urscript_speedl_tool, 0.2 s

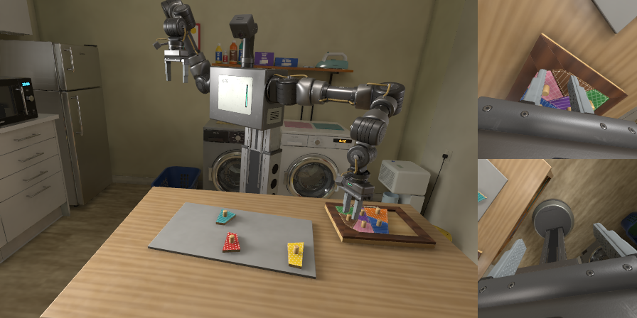R -270 70 1264, 0 100 0, -75 0 66, 110. L 403 458 833, 0 100 0, -31 0 95, 36. Base. Camera 543, 1 32 95, 100 -5 0

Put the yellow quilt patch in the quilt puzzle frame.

speedl(in_tool([0.000, 0.000, 0.000, 0.00, 0.00, 0.00]), a=5) # right
rq_move(0) # right
speedl(in_tool([0.279, -0.079, -0.001, 0.00, 0.00, 0.00]), a=5) # left
rq_move(170) # left
set_base([0.000, 0.000, 0.00])
